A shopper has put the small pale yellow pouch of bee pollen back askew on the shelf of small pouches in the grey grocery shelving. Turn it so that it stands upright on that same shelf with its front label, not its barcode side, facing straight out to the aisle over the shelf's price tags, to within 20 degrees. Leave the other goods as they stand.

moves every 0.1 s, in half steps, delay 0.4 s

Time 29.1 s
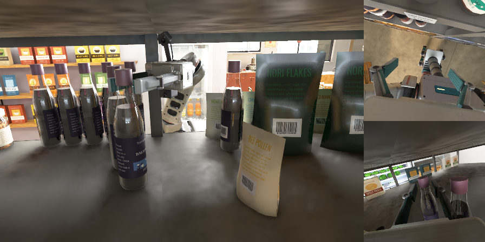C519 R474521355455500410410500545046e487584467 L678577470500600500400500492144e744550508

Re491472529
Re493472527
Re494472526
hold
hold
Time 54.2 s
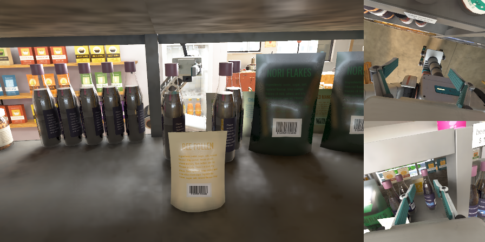C519 R498522415487502401401500513057e463584511 L678577470500600500400500492144e744550508

R501506546506490501500
hold
hold
R501500502
hold
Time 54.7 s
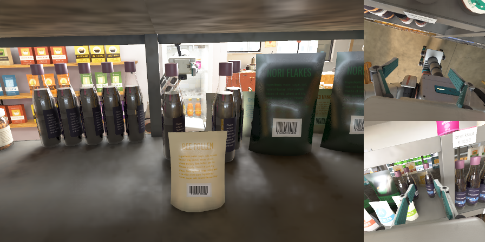C519 R498524433499506400400500501060e459592516 L678577470500600500400500492144e744550508

hold
hold
hold
hold
hold
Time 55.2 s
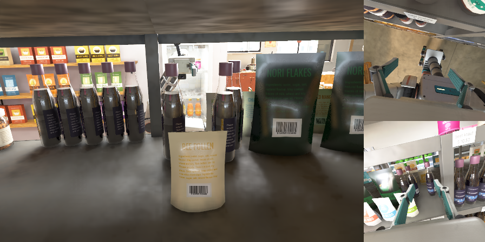C519 R499524435501507400400500499060e459593517 L678577470500600500400500492144e744550508

hold
hold
hold
hold
hold
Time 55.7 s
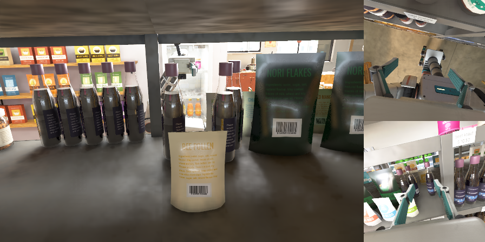C519 R499524435501507400400500499060e459592517 L678577470500600500400500492144e744550508

done
